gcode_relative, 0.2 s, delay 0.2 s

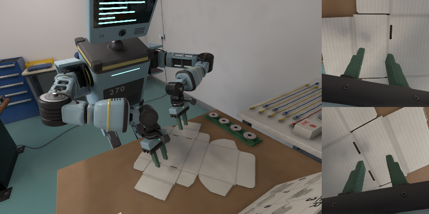R 571 -104 56, 20 5 -98, 23 -97 0, 40. L 448 142 54, 20 5 -98, 22 -97 0, 40. Base. Camera 1008 -389 575, -72 51 -46, 61 79 -9

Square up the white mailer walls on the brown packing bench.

T1 G91 G1 X0.2 Y-0.5 Z-22.8
T2 G91 G1 X0.9 Y-0.5 Z-22.5
